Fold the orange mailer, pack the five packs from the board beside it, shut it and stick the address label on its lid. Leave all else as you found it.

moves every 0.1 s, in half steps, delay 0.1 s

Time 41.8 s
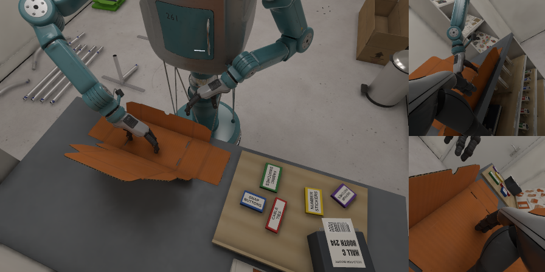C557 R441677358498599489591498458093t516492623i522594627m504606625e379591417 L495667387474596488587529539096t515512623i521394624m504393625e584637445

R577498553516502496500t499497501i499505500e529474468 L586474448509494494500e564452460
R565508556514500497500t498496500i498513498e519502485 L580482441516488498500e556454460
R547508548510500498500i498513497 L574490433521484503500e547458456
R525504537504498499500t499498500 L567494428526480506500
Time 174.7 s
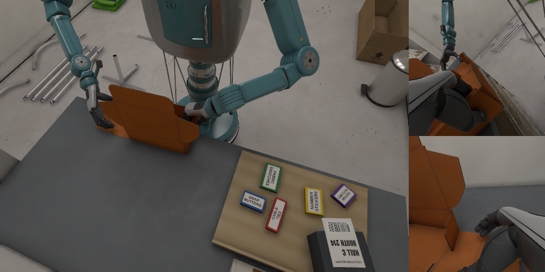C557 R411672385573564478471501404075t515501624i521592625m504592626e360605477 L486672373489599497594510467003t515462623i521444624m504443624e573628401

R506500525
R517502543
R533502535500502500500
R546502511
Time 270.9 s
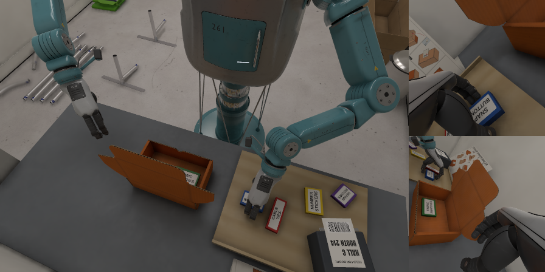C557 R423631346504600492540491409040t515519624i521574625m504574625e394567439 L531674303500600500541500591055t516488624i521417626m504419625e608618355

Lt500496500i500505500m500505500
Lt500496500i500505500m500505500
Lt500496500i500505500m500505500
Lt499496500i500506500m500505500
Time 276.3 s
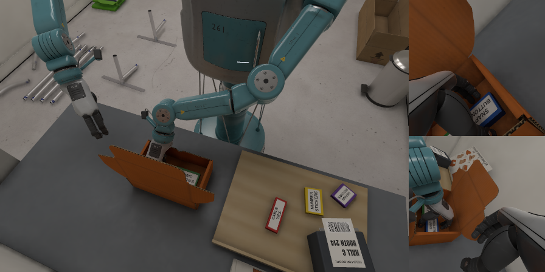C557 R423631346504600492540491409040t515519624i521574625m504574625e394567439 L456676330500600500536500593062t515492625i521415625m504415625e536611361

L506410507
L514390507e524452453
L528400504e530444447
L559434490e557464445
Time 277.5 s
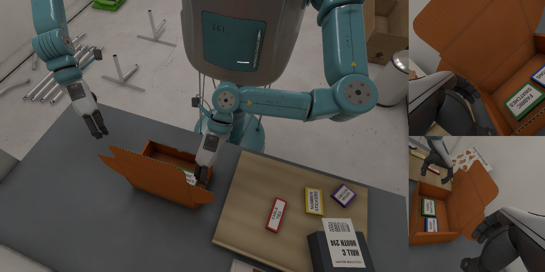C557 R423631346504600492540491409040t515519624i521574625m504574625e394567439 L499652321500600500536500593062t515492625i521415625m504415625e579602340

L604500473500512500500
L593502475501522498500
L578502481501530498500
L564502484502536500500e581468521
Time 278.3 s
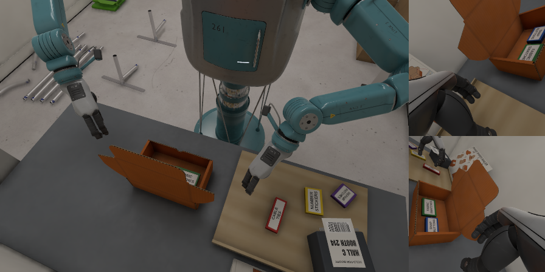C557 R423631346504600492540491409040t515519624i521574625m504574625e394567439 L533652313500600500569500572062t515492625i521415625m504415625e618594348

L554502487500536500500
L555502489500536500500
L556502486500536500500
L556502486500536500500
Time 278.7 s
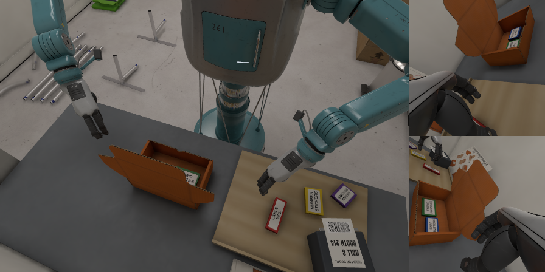C557 R423631346504600492540491409040t515519624i521574625m504574625e394567439 L545653310500600500586500552062t515492625i521415625m504415625e628589353

L554502487500538500500
L554502487500538500500
L555502489502538500500
L557502488502536500500
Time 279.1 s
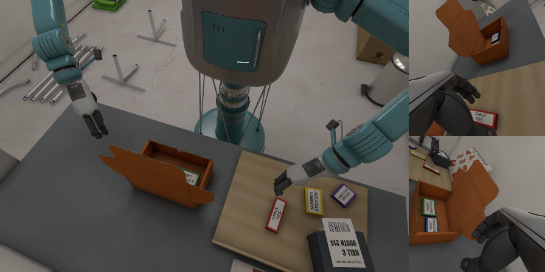C557 R423631346504600492540491409040t515519624i521574625m504574625e394567439 L557653307500600500596500527062t515492625i521415625m504415625e632587356

L555502489500536500500
L554502487500538498500
L554502487500538498500
L555502489500538500500
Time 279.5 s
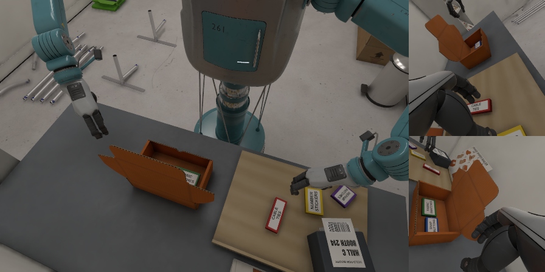C557 R423631346504600492540491409040t515519624i521574625m504574625e394567439 L569653305500600500600500500062t515492625i521415625m504415625e633587357

L551502490500534500500e489498488
L531502492500522500500
L511500495
hold
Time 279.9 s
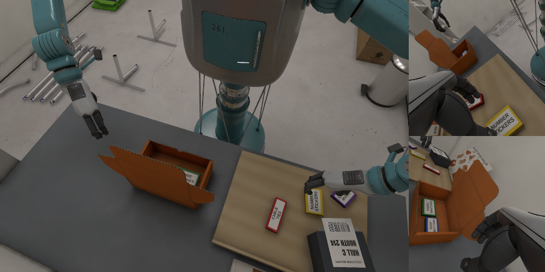C557 R423631346504600492540491409040t515519624i521574625m504574625e394567439 L577654303499600500598501480062t515492625i521415625m504415625e631588355

hold
L502534500t500502500i500498500m500498500
L503566497500502498500t500506500i500494500m500494500
L503572497
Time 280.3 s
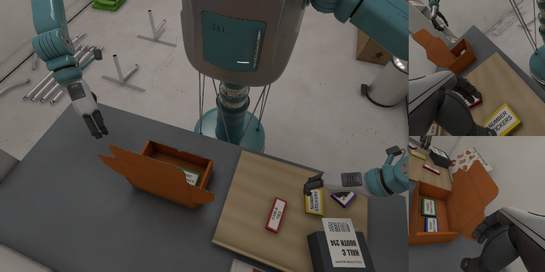C557 R423631346504600492540491409040t515519624i521574625m504574625e394567439 L578658303500600500598500480064t515493625i521414625m504414625e630589355

L502562500
L500556500
L500550500
L500532500
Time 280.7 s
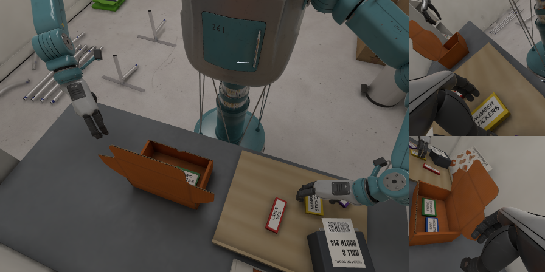C557 R423631346504600492540491409040t515519624i521574625m504574625e394567439 L578671303500600500598500479073t515498625i521409625m504409625e626595354

hold
hold
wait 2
Lt500498500i500503500m500503500
Lt500496500i500505500m500505500
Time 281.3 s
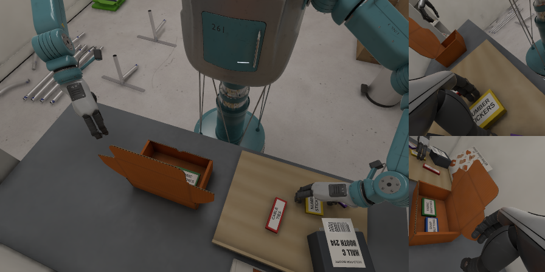C557 R423631346504600492540491409040t515519624i521574625m504574625e394567439 L578674302500600500598500479073t515498625i521409625m504409625e625597353

Lt500496500m500505500
Lt500496500i500505500m500505500
Lt500496500i500505500m500505500
Lt500496500i500505500m500505500
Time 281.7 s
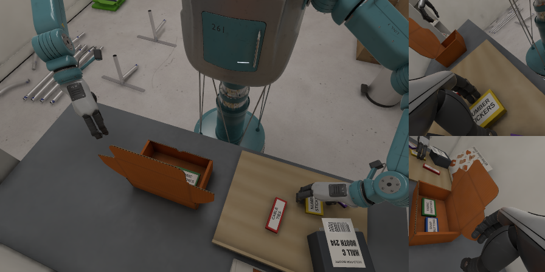C557 R423631346504600492540491409040t515519624i521574625m504574625e394567439 L578674302500600500598500479063t515493625i521416625m504415625e625597353

Lt500496500i500505500m500505500
Lt500496500i500505500m500505500
Lt500496500i500505500m500505500
Lt500496500i500505500m500505500
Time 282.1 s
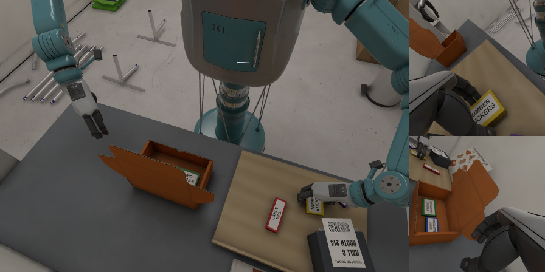C557 R423631346504600492540491409040t515519624i521574625m504574625e394567439 L578674302500600500598500479052t515489625i521422625m504422625e625597353

Lt500496500i500505500m500505500
Lt500501500i500501500m500505500
Lt500494499i500503499m500501499
Lt500485498i499507498m500503498
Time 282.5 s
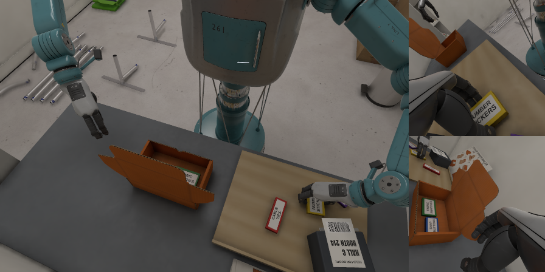C557 R423631346504600492540491409040t515519624i521574625m504574625e394567439 L578674303500600500598500479048t515488625i521425626m504426626e625597353

Lt501479497i499511498m500504498
Lt501481497m500505499
Lt501481497i500513498m500507499
hold
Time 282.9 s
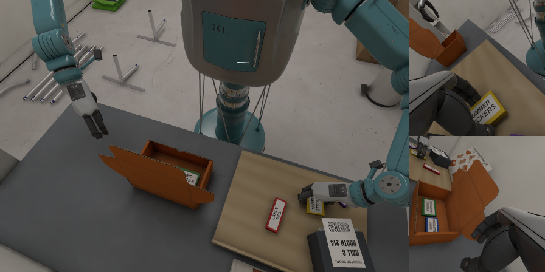C557 R423631346504600492540491409040t515519624i521574625m504574625e394567439 L578674303500600500598500479044t515485624i521425625m504425625e625597353

hold
L498454500
L492412502500496500500e529454507
L468412506500484500500
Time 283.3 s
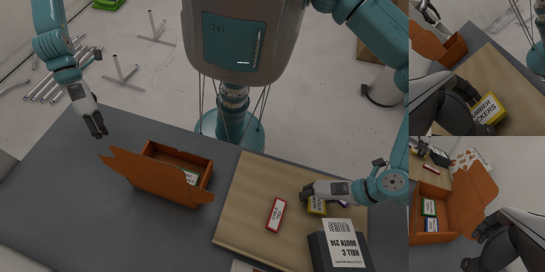C557 R423631345504600492540491409040t515519624i521574625m504574625e394567439 L577668302500600500598500480044t515485624i521426625m504425625e626596354

L441440512500474502500
L425468514500466502500
L421484515500464500500
L420492517500464500500
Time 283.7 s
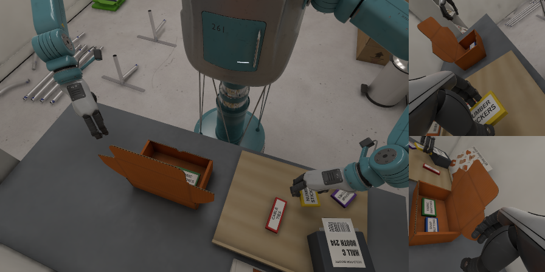C557 R423631346504600492540491409040t515519624i521574625m504574625e394567439 L565657305500600500600500500044t515485624i521426625m504426625e631589355

L419492515500462502500
L419492515500462502500
L417492516500464502500e474492478
L418490518500464500500
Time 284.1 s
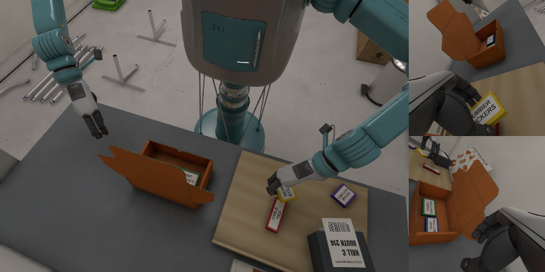C557 R423631346504600492540491409040t515519624i521574625m504574625e394567439 L546655308500600500596500530044t515485624i521426625m504426625e626588352

L420490517500462500500
L419492515500462502500
L419492515500462502500
L418492518500462500500
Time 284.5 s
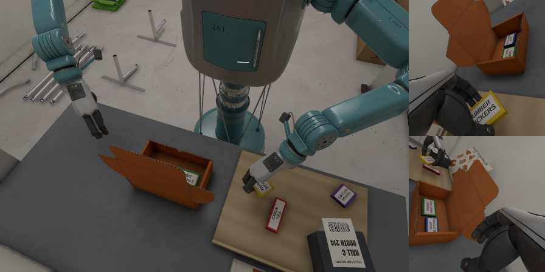C557 R423631346503600492540491409040t515519624i521574625m504574625e394567439 L530653311500600500586500551044t515485624i521426625m504426625e620589347

L414494519498462500500
L409496522499462502500
L405498525500462502500e400524477
L401498526500462500500e388520480
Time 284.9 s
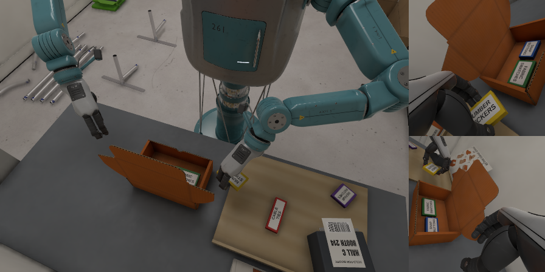C557 R423631346503600492540491409040t515519624i521574625m504574625e394567439 L512652316500600500569500573044t515485624i521426625m504426625e604595341

L400500528500464500500e380520490
L400502528500464500500e377522501
L403506526498464500500e378520513
R500500500 L416536518498472500500e395526524
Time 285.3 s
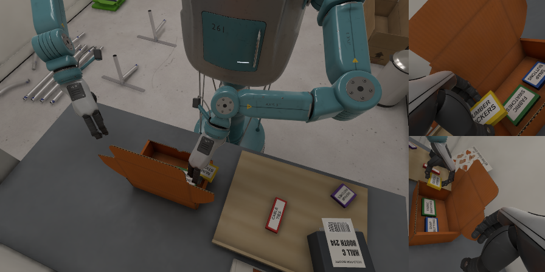C557 R423631346503600492540491409040t515519624i521574625m504574625e394567439 L490652321500600501546500589044t515485624i521426625m504426625e579599339

L434564506500482500500
L460574497500492500500
L482570494
L495560495
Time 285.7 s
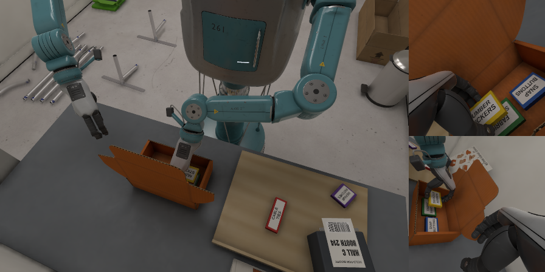C557 R422631346504600492540491409040t515519624i521574625m504574625e394567438 L478665323500600501535499594044t515485624i521426625m504426625e560605344

L500548498
L502528500
L502510500
hold
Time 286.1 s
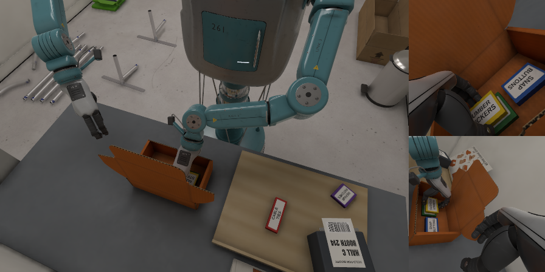C557 R423631346504600492540491409040t515519624i521574625m504574625e394567438 L478673322500600500536500593044t515485624i521426625m504426625e559610347

hold
Lt501491499i500506499m500504499
Lt501500500i500501500m500501500
Lt500501500i500499500m500499500
Lt500501500i500498500m500498500
Lt500501500i500498500m500497500
Lt500502500i500497500m500497500
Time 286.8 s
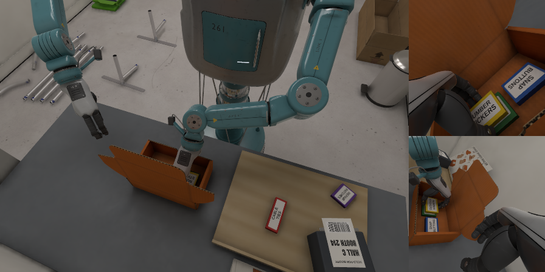C557 R423631346504600492540491409040t515519624i521574625m504574625e394567438 L478673322500600500536500593049t516488624i521424625m504424625e559610347

Lt500507500i500491500m500491500
Lt500507500i500489500m500490500
Lt500504500
hold
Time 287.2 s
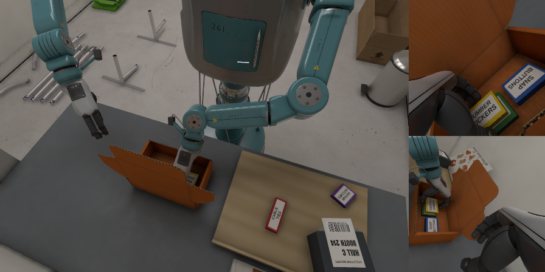C557 R423631346504600492540491409040t515519624i521574625m504574625e394567438 L478673322500600500536500593062t515493624i521416626m504416625e559610347

hold
hold
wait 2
L501454506e506476484
L506410509e514458474
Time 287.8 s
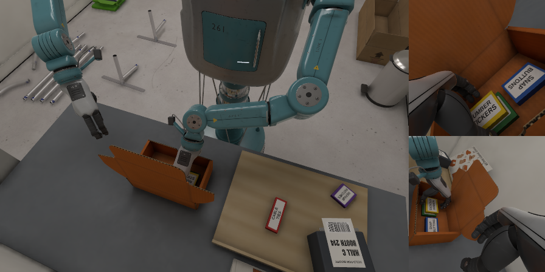C557 R423631346504600492540491409040t515519624i521574625m504574625e394567438 L478672322500600500536500593067t515494624i521412625m504413625e559610347

L526400506e530454470
L549416500
L576448490
L598478480
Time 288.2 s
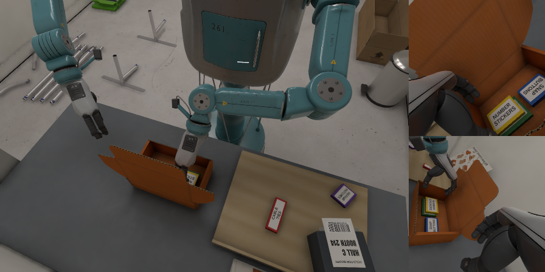C557 R423631346504600492540491409040t515519624i521574625m504574625e394567439 L485653323499600500536501593067t515494624i521412625m504413625e566602341

L609496476e606488489
L609498476
L609498476500502500500
L610500479500506500500
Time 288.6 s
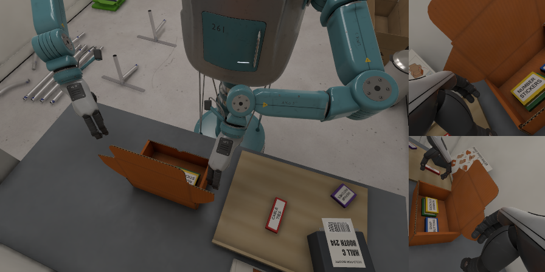C557 R423631346504600492540491409040t515519624i521574625m504574625e394567439 L508652318499600500536501593067t515494624i521412625m504413625e588599339

L611502483501510498500e613476524
L610502486501514498500e611470533
L610502486500518500500e607468544
L610504488500520500500
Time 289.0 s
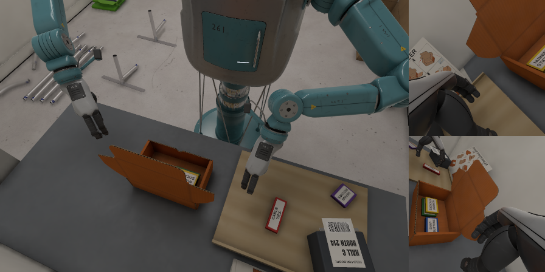C557 R423631346504600492540491409040t515519624i521574625m504574625e394567439 L534652314500600499546501589067t515494624i521412625m504413625e618593347

L610504488502520500500
L610504486502518500500
L610502486500518500500
L612502485500518500500
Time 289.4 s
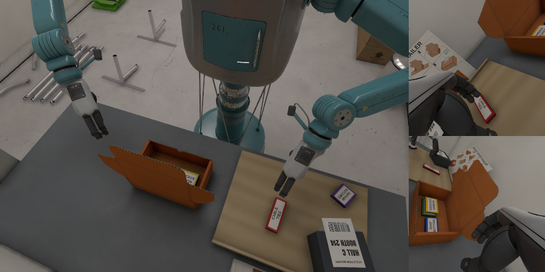C557 R423631346504600492540491409040t515519624i521574625m504574625e394567439 L555653312500600500557500582067t515494624i521412625m504413625e633588357

L612502485500520500500
L610502486500520500500
L610504488500518500500
L610504488501518498500
